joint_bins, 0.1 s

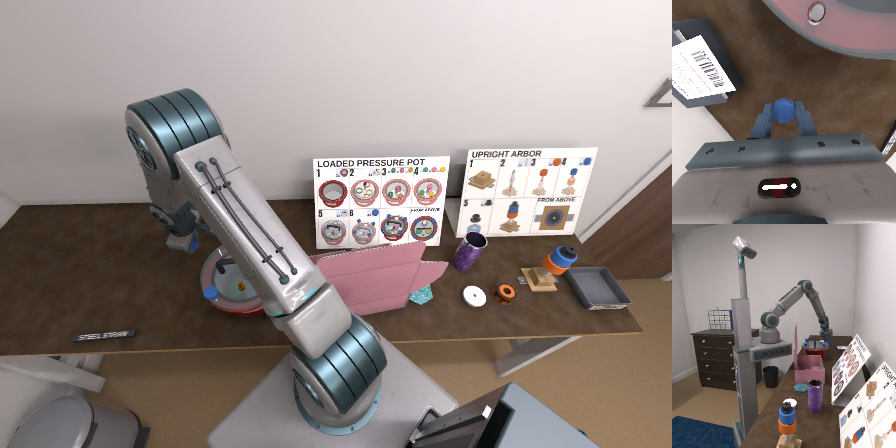R joints 3 46 6 102 -18 15 -22, 653 12 105, 29 -1 -96, -60 77 -19, 31. Torso joints 592. Base. Head -47 50. Camera -7 94 821, 43 -47 -77, -73 -68 1

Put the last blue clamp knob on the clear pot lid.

122 120 121 138 110 120 113 0 128 128 128 128 128 128
